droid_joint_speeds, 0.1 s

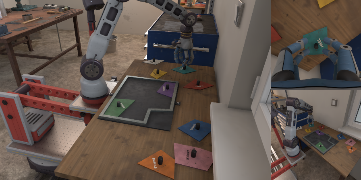R joints -24 19 99 0 61 -109, 799 216 855, 0 0 -100, -68 73 0, 41, tips 18 -29 147, 18 28 147, -18 27 146, -18 -28 146. Torso joints 187. Base. Camera 838 -994 1352, -23 83 -50, 97 26 0

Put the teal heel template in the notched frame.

[-0.01, 0.06, 0.14, 0.00, -0.20, 0.01, 0.72, 0.000, 0.047, 0.001, 0.000, -0.043, 0.001, 0.000, -0.023, 0.009, 0.000, 0.034, -0.001, 0.000, 0.000, 0.000, 0.00]
